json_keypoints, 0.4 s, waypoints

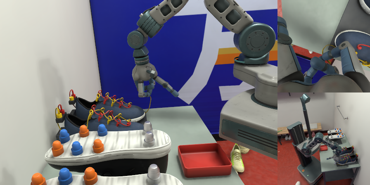R 525 112 83, -5 -12 -99, 91 40 -9, 83, tips 0 -126 136, 7 0 132, 0 -24 98, -7 0 132. Base. Camera -122 708 433, 72 -60 -34, -66 -75 -7
{"arm": {"points": [530.7, 126.4, 202.2, 477.8, 91.6, 87.9, 572.1, 132.7, 78.4], "thumb": [0.0, -125.9, 135.8], "index": [7.0, 0.0, 131.7], "middle": [0.0, -23.7, 98.5], "ring": [-7.3, 0.0, 131.7]}, "base": [0.0, 0.0, 0.000]}

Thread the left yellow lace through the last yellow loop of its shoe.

{"arm": {"points": [589.8, 194.4, 263.2, 575.1, 132.1, 149.4, 627.7, 220.7, 141.0], "thumb": [0.0, -126.0, 135.7], "index": [1.8, 0.0, 127.5], "middle": [0.0, -23.8, 98.5], "ring": [-2.1, 0.0, 127.5]}}
